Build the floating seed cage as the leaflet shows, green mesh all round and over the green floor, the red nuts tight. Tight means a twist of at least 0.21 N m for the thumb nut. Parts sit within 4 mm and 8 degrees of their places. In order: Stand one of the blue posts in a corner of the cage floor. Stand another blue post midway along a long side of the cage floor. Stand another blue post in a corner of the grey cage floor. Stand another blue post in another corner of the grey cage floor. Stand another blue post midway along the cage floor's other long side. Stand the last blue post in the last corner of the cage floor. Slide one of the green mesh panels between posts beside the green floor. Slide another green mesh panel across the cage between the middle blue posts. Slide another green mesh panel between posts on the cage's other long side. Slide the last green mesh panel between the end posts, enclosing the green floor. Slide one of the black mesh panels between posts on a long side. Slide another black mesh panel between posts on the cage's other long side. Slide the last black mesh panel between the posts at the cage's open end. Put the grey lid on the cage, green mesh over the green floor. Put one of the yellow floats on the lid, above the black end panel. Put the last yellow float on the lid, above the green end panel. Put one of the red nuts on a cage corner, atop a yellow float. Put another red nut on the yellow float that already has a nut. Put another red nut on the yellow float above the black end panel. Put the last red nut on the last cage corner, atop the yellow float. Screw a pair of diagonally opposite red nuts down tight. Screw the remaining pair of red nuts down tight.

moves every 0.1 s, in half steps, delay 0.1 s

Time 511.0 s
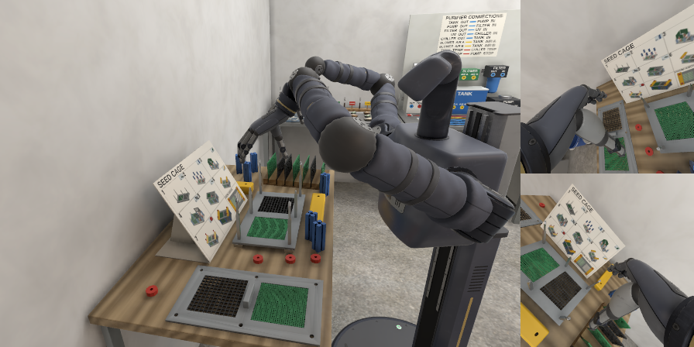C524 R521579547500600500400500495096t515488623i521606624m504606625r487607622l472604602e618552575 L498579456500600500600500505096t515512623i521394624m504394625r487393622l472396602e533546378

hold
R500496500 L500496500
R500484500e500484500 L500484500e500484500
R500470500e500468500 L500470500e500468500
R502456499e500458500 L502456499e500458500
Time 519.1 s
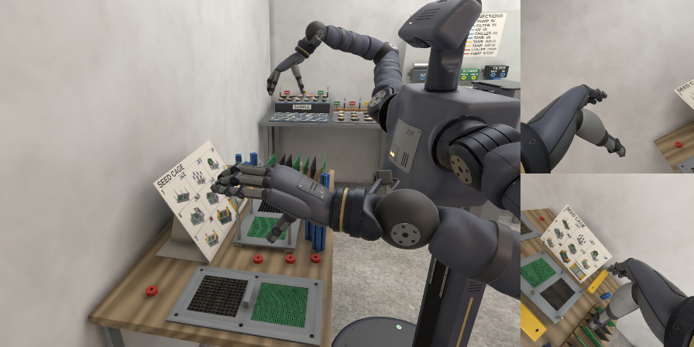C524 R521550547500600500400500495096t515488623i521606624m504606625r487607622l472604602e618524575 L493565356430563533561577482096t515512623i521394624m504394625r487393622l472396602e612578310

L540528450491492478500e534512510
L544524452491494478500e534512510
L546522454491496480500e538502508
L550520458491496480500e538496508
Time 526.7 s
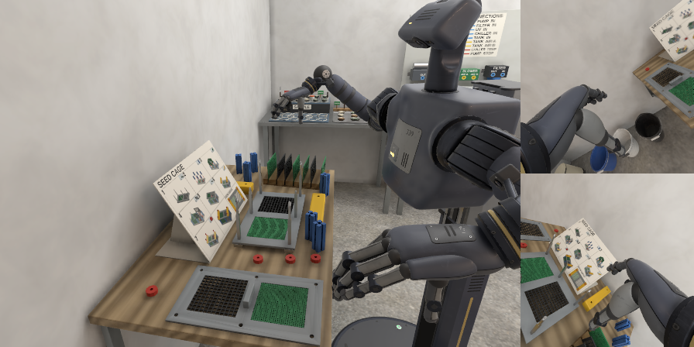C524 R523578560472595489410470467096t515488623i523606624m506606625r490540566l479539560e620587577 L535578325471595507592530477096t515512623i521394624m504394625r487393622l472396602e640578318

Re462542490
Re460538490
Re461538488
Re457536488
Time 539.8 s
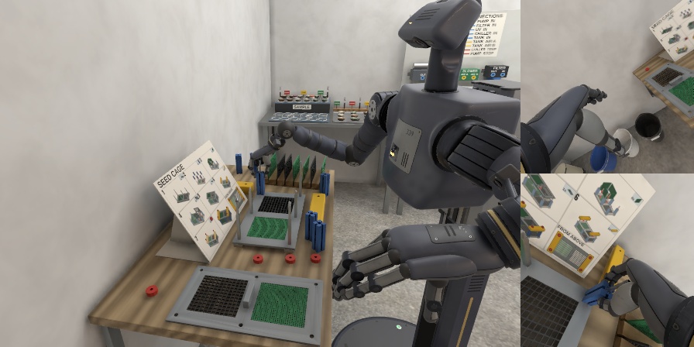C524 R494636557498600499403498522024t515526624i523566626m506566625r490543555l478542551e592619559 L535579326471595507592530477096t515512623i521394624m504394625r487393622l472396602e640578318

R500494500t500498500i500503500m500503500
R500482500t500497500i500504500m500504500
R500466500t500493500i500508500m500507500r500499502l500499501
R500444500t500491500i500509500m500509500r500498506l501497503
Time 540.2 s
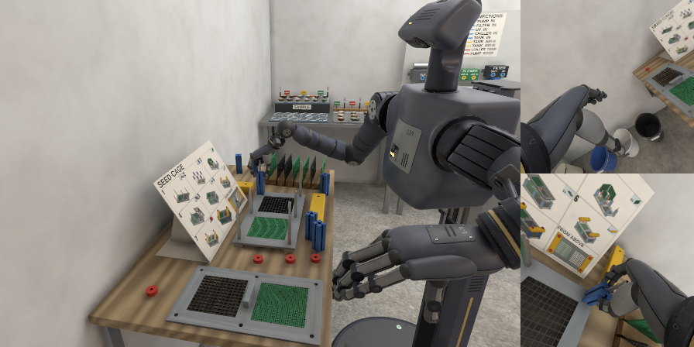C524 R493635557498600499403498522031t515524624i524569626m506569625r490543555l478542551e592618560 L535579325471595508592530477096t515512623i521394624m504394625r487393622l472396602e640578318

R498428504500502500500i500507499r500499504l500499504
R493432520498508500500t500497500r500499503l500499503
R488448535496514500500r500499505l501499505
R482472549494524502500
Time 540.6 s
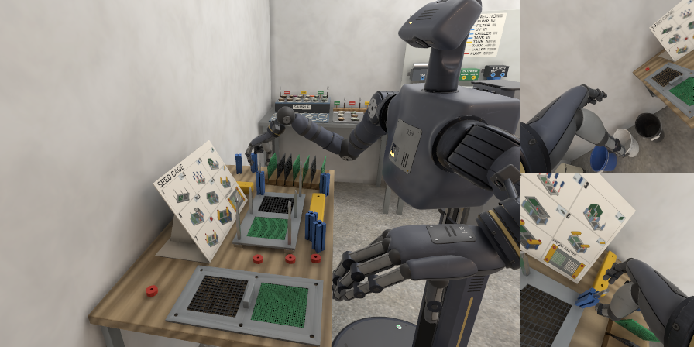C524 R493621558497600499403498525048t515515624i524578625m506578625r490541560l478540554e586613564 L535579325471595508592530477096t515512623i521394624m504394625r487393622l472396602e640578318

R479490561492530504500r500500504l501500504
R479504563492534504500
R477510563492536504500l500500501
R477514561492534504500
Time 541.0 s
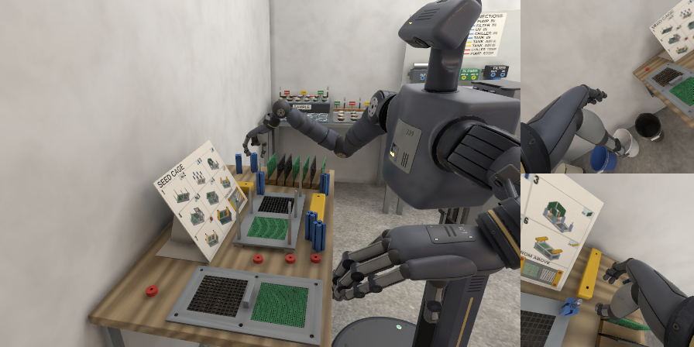C524 R488618571495600494411498545048t515515624i524578625m506578625r490540566l479539559e582611564 L535579325471595507592530477096t515512623i521394624m504394625r487393622l472396602e640578318

R477512561494534506500
R479512563494536506500
R479514561494536506500
R479514561494536506500
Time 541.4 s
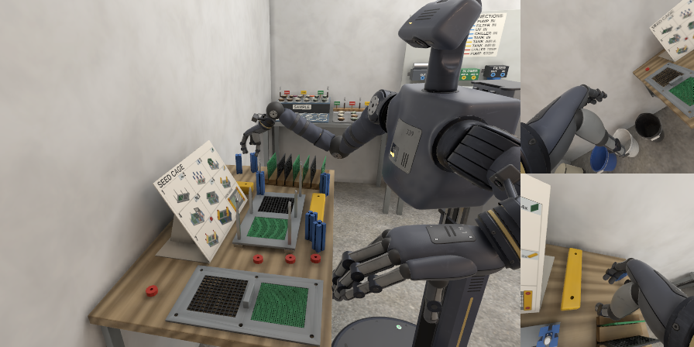C524 R483621584489599490426499567048t515515624i524578625m506578625r490540566l479539560e577611563 L535579325471595508592530477096t515512623i521394624m504394625r487393622l472396602e640578318

R479512561496536508500
R477512561496534508500
R479514559496534508500
R479512559496536508500
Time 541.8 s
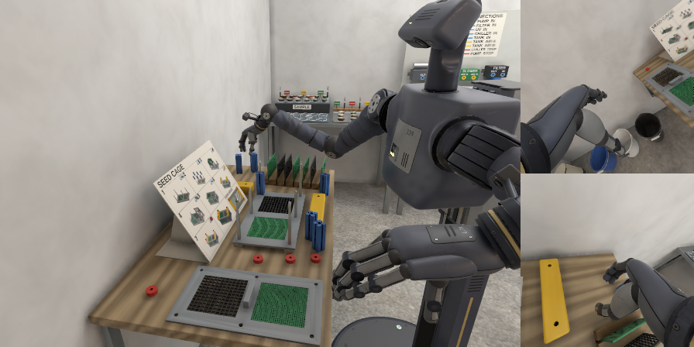C524 R478623598481598489446500584048t515515624i524578625m506578625r490540566l479539560e571610561 L535579325471595508592530477096t515512623i521394624m504394625r487393622l472396602e640578318

R479512559498536508500
R479512559498534508500
R477514561498534510500
R477516565500534510500
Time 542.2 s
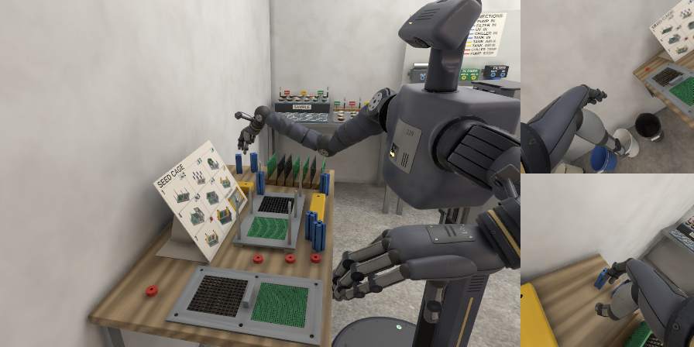C524 R473626611473596491470500595048t515515624i524578625m506578625r490540566l479539560e563607560 L535579325471595507592530477096t515512623i521394624m504394625r487393622l472396602e640578318

R477520565500532508500
R479524555500522506500
R484524539502512504500
R493516522
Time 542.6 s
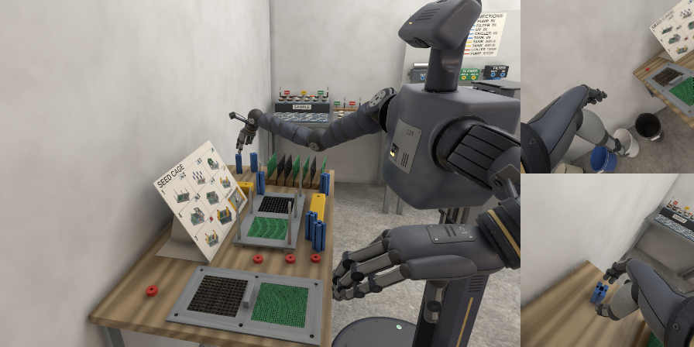C524 R468631624466594496492501600048t515515624i524578625m506578625r490540566l479539560e554600558 L535579325471595507592530477096t515512623i521394624m504394625r487393622l472396602e640578318

R500506506500502500500
hold
R500498500
hold
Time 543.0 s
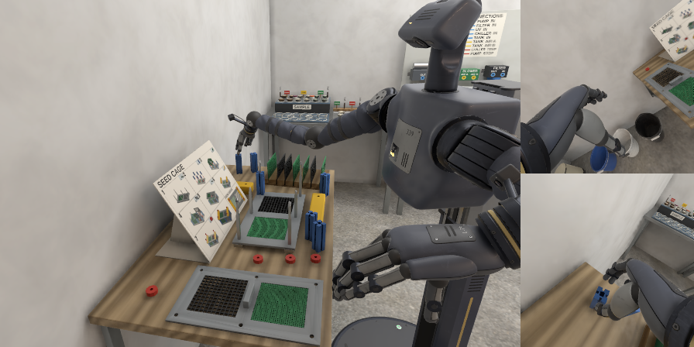C524 R467633627466594498494501600048t515515624i524578625m506578625r490540566l479539560e552598558 L535579325471595508592530477096t515512623i521394624m504394625r487393622l472396602e640578318

hold
hold
R500518500t500505500i500495500m500495500
R500536500
R498542498t500505500m500495500
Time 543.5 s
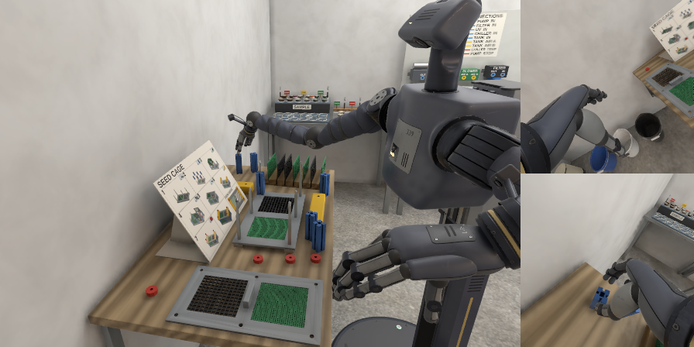C524 R467634627466594498494500600046t515516624i524577625m506577625r490540566l479539560e552598558 L535579325471595508592530477096t515512623i521394624m504394625r487393622l472396602e640578318

R498536500t500504500i500496500m500495500
R500522500t500504500i500496500m500495500
Rt500504500i500496500m500495500
Rt500505500i500496500m500495500
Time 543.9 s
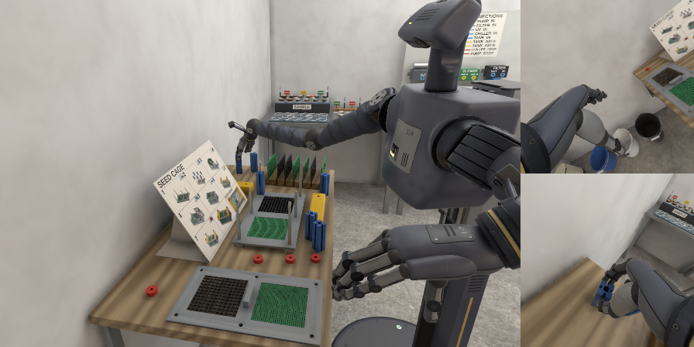C524 R467641627466594498494500600033t515522625i524571625m506570625r490540566l479539560e551599557 L535579325471595507592530477096t515512623i521394624m504394625r487393622l472396602e640578318

Rt500505500i500496500m500495500
Rt500500499i500496500m500499500
Ri500496500
Rt501510498i500498499m500495498l500500499
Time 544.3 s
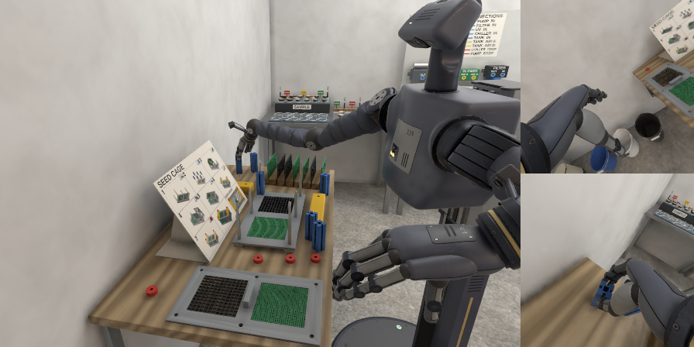C524 R467641627466594498494500600027t515524625i524567625m506567626r490540566l479539560e551600557 L535579325471595507592530477096t515512623i521394624m504394625r487393622l472396602e640578318

Rt502519496i499496499m500491497r500500497l500500498
Rt502525494i499492498m500489496l501500497
Rt502522493i499490497r500500497
Rt501521494m499488495r500500497l501501497
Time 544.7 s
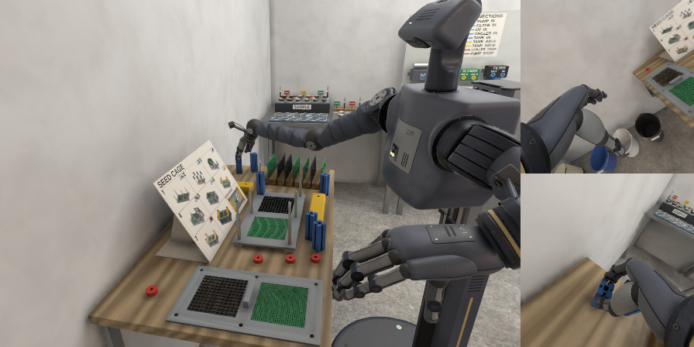C524 R467641627466594498494500600024t515527624i524567625m507567626r490540564l479539558e551600557 L535579325471595507592530477096t515512623i521394624m504394625r487393622l472396602e640578318

Rr500500497
Rr500500497l500500498
R500496500r500500497l500500498
R500482500
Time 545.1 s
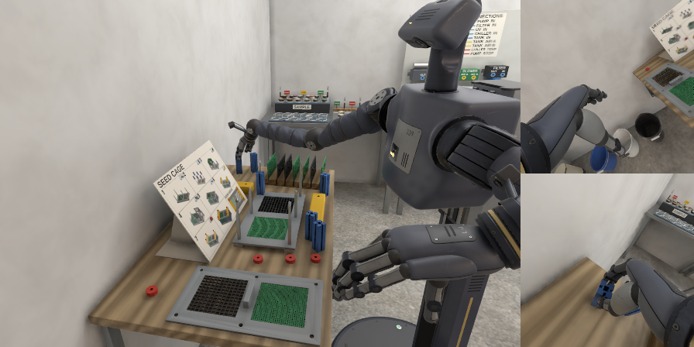C524 R467642627466594498494500600024t515527624i524566625m506566625r490540560l479540555e551600557 L535579325471595507592530477096t515512623i521394624m504394625r487393622l472396602e640578318

R500464498
R502452494t502521493r499501498l500501498
R505448484500498500500
R508456458500492500500
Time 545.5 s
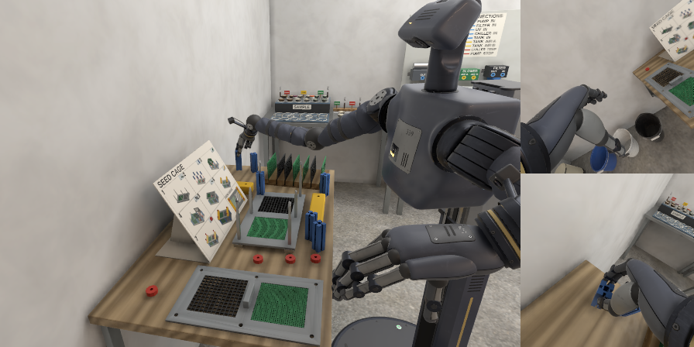C524 R467635627466594498494500600024t515527624i524566625m506566625r490540558l479540552e552599558 L535579325471595507592530477096t515512623i521394624m504394625r487393622l472396602e640578318

R511468430500486500500r500502499l500501499
R514476411500476500500e546546496
R515476403500468500500e550540500
R517476403498464500500
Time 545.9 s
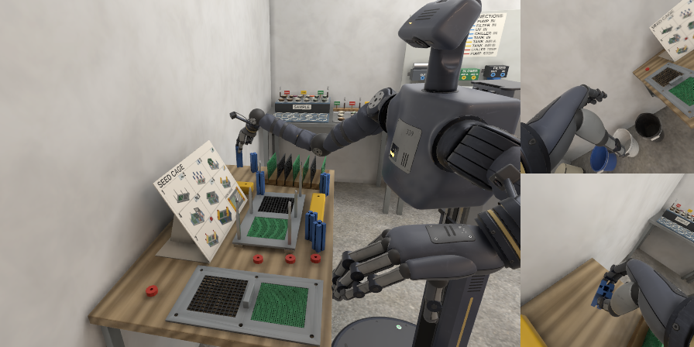C524 R469627613466594495484500599024t515527624i524566625m506566625r490542556l478541551e559607557 L535579325471595507592530477096t515512623i521394624m504394625r487393622l472396602e640578318

R517476403498462500500
R515476403498460500500
R515478401498460500500
R515476401500460500500
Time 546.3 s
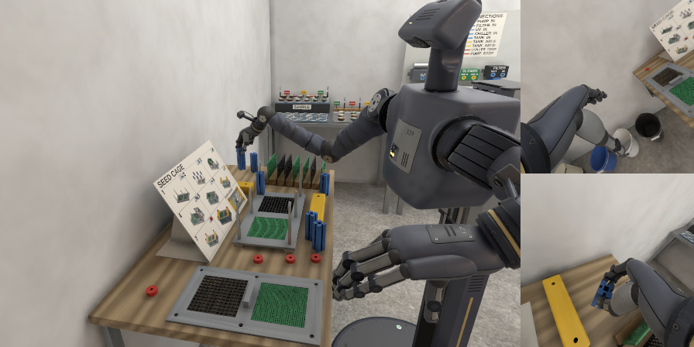C524 R473622591468594485457500590024t515527624i524566625m506566625r490543556l478541551e568614556 L535579325471595507592530477096t515512623i521394624m504394625r487393622l472396602e640578318

R515476403500462500500
R515476403498462498500
R513476401498460498500
R513476401498460500500
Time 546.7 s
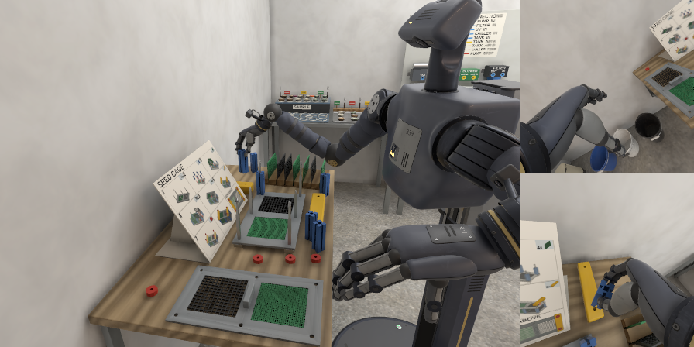C524 R476616570474594477434500575024t515527624i524566625m506566625r490543556l478541551e572617555 L535579325471595507592530477096t515512623i521394624m504394625r487393622l472396602e640578318

R513476401498460500500
R515476403500462500500
R515476403500462500500
R513476403498462500500
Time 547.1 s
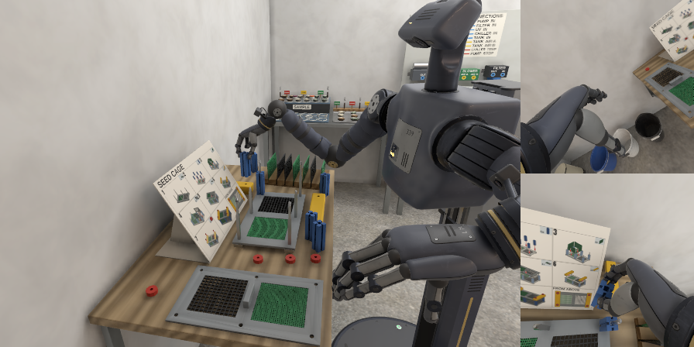C524 R480611548482594471415500552024t515527624i524566625m506566625r490543556l478541551e571618554 L535579325471595507592530477096t515512623i521394624m504394625r487393622l472396602e640578318

R513476403498462500500
R513476403498468500500
R512478410498478500500
R511494434500488500500
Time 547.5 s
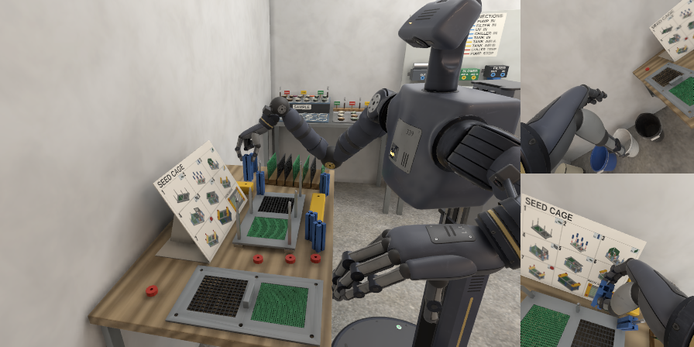C524 R483606526490594467404500528024t515527624i524566625m506566625r490543556l478541551e566618551 L535579325471595507592530477096t515512623i521394624m504394625r487393622l472396602e640578318

R508510460500494500500
R503510482
R500504496
hold
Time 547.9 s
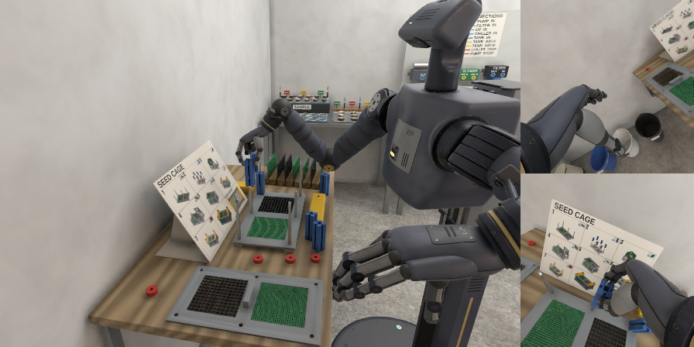C524 R485606516492594467402500522024t515527624i524566625m506566625r490543556l478541551e565619548 L535579325471595508592530477096t515512623i521394624m504394625r487393622l472396602e640578318

hold
hold
R500502500
R498506500
R498508500
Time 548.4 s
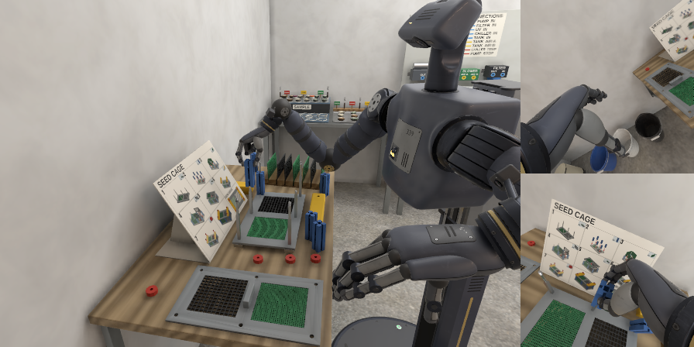C524 R485607516492594466402500522024t515527624i524566625m506566625r490543556l478541551e565619548 L535579325471595508592530477096t515512623i521394624m504394625r487393622l472396602e640578318

R498508500
R500508500
R500508500
R500508500
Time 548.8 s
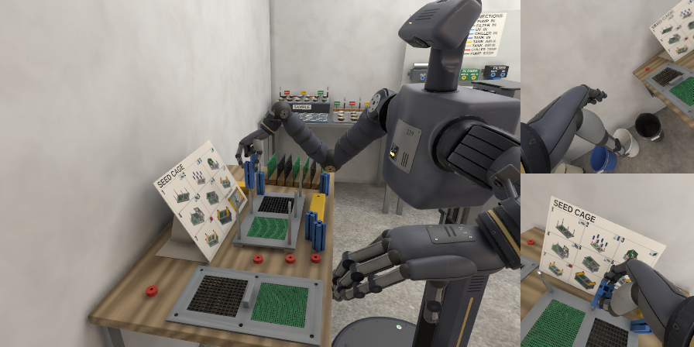C524 R485609516492594466402500522024t515527624i524566625m506566625r490543556l478541551e566620548 L535579325471595508592530477096t515512623i521394624m504394625r487393622l472396602e640578318

R500510500
R500508500
hold
hold
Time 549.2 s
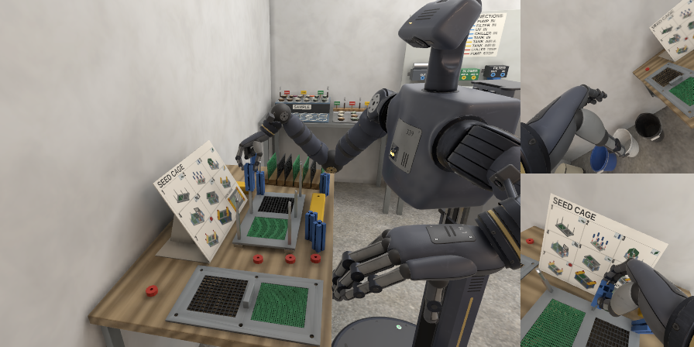C524 R484611516492594466402500522024t515527624i524566625m506566625r490543556l478541551e567621548 L535579325471595508592530477096t515512623i521394624m504394625r487393622l472396602e640578318

hold
R500512500
R500528500
R502542500
R502550502
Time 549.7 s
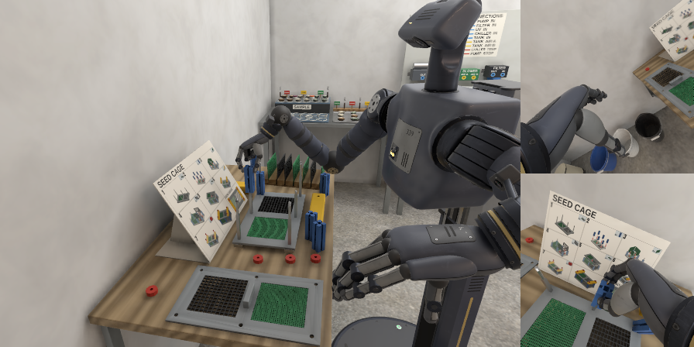C524 R484614516492594466402500522024t515527624i524566625m506566625r490543556l478541551e569622547 L535579325471595508592530477096t515512623i521394624m504394625r487393622l472396602e640578318

R500554502
R500554500
R502554500500500502500
R502552500
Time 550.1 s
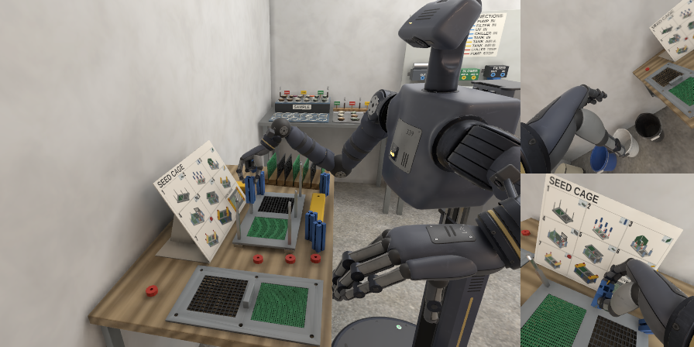C524 R484625516492594466402500522024t515527624i524566625m506566625r490543556l478541551e576626546 L535579325471595508592530477096t515512623i521394624m504394625r487393622l472396602e640578318

R500544500
R500534500
R500524500
R500512500
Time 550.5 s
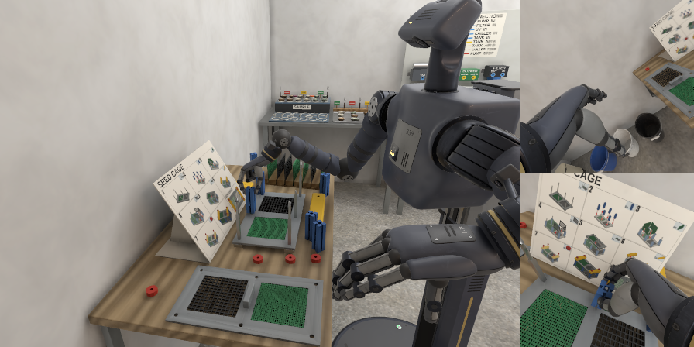C524 R485635516492594466402499522024t515527624i524566625m506566625r490543556l478541551e581628544 L535579325471595508592530477096t515512623i521394624m504394625r487393622l472396602e640578318

R500504500
R502502500
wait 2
Rt502516496i498492498m500491497
R500500500t501505499i499497499m500497499
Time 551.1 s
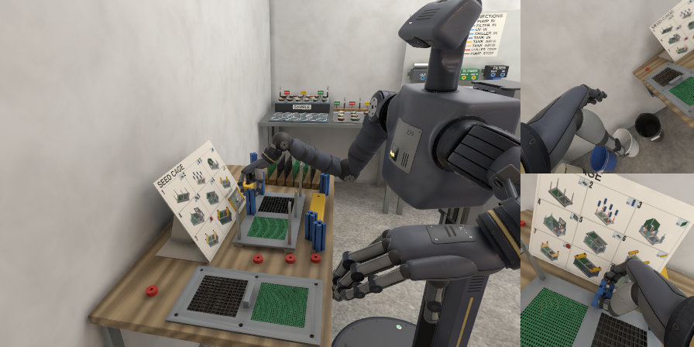C524 R485637516491594466402499522024t515527624i524566625m506566625r490543556l478541551e582629544 L535579325471595508592530477096t515512623i521394624m504394625r487393622l472396602e640578318

R500498500t500499500i500501500m500501500
R500494500t500498500i501502500m500502500
R500482500t500497500i501503500m500503500
R500464500t500496500i500504500m500504500
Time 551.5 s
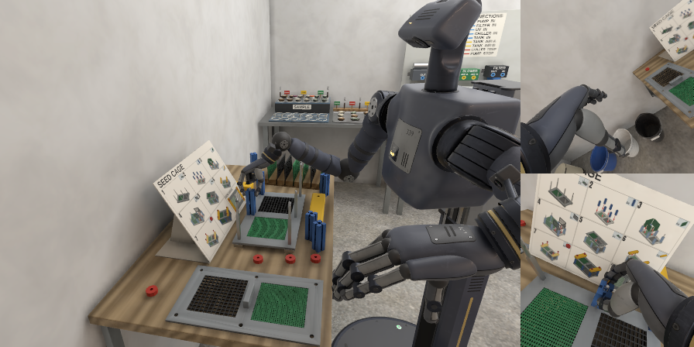C524 R485636516492594466402499522028t515525624i524568625m507568626r490543556l478541551e582629544 L535579325471595508592530477096t515512623i521394624m504394625r487393622l472396602e640578318

R500438504500502500500t500490500i500509500m500510500r500500503l500499504
R501416514502504500500t500492500r500499504l500499503
R500408534504510500500r500498507l501498505
R501412556504516498500r500499504l500500503
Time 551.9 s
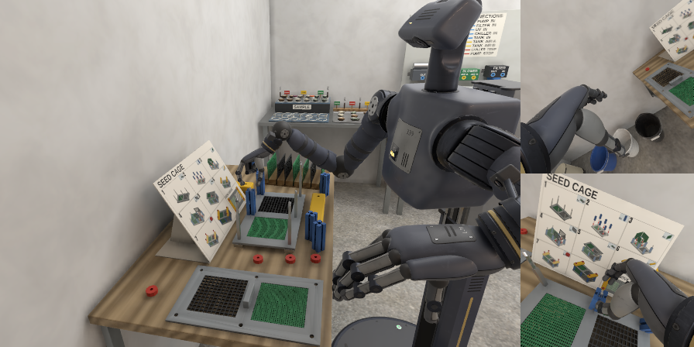C524 R485624517491594467403499523045t515517624i524577625m507577626r490542559l478541553e576625546 L535579325471595508592530477096t515512623i521394624m504394625r487393622l472396602e640578318

R502428578506520496500i499501500r500501503l500500503
R501448594508524496500r500500502l500500502
R501466602508526496500r500499503
R501478606508528494500l501500501
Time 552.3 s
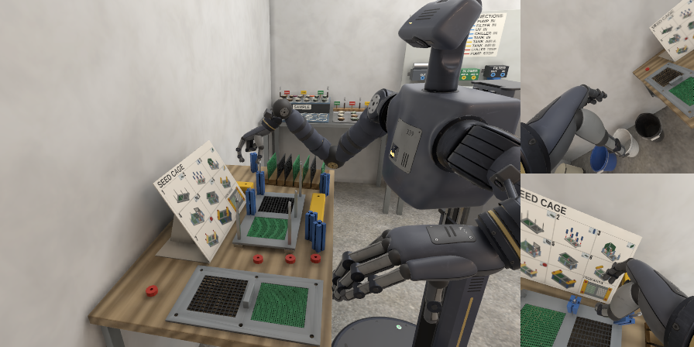C524 R485608533488596473407499538048t515515624i524578625m507579626r490542564l478540557e570617554 L535579325471595508592530477096t515512623i521394624m504394625r487393622l472396602e640578318

R501488606508528494500l501500501
R501494608510526494500
R501498608508526494500l500499501
R501500608508526494500
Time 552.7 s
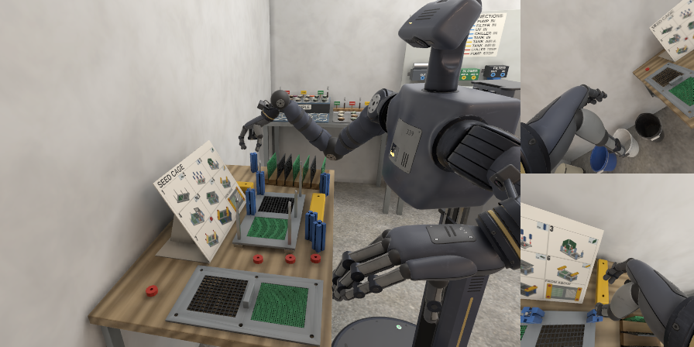C524 R485605557487597481417500556048t515515624i523578625m507579626r490540566l479540559e571611561 L535579325471595508592530477096t515512623i521394624m504394625r487393622l472396602e640578318

R501500608508526494500
R501500608508528494500
R499500608508528494500
R499502608506528492500
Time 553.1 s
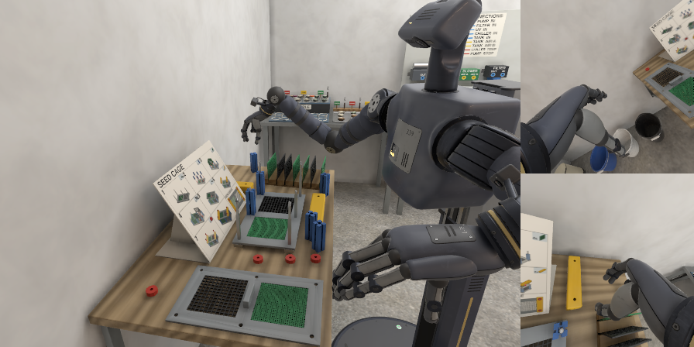C524 R485605581489599489430500571048t515515624i523578625m507579626r490540566l479539559e572605566 L535579325471595508592530477096t515512623i521394624m504394625r487393622l472396602e640578318

R501506608506526492500
R499512606506526492500
R499522604506528492500
R499534602506528492500
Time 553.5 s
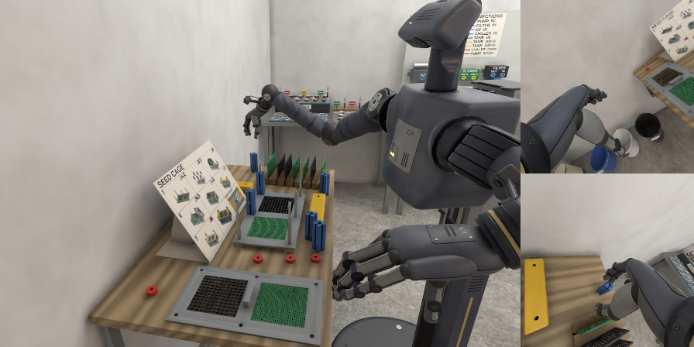C524 R485606606493600495446501584048t515515624i523578625m507579626r490540566l479539559e570598569 L535579325471595508592530477096t515512623i521394624m504394625r487393622l472396602e640578318

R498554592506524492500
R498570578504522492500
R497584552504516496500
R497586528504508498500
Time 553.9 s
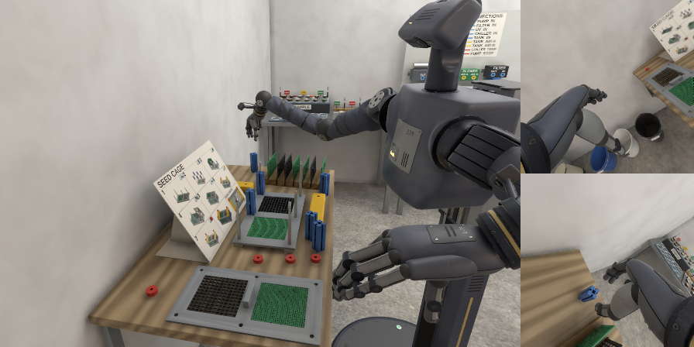C524 R486617626499600498463501593048t515515624i523579625m507579626r490540566l479539559e564594569 L535579325471595508592530477096t515512623i521394624m504394625r487393622l472396602e640578318

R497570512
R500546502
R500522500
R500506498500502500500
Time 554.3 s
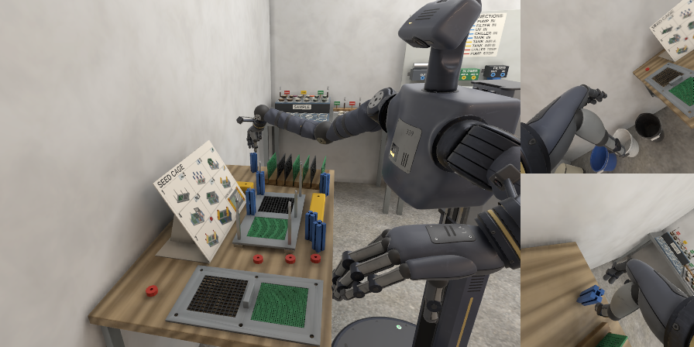C524 R486632630500600500466500594048t515515624i523579625m507579626r490540566l479539559e563597567 L535579325471595507592530477096t515512623i521394624m504394625r487393622l472396602e640578318

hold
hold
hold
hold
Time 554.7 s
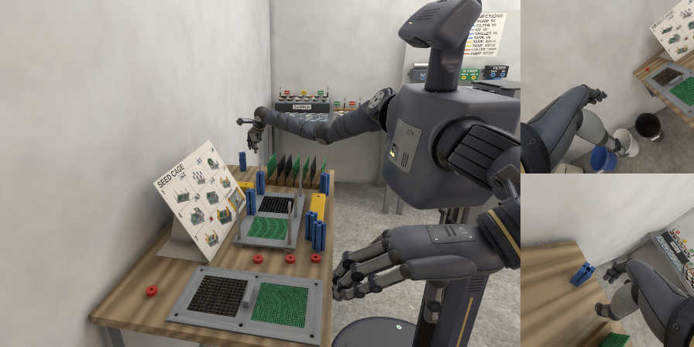C524 R486633630500600500467500594048t515515624i523579625m507579626r490540566l479539559e563597567 L535579325471595508592530477096t515512623i521394624m504394625r487393622l472396602e640578318

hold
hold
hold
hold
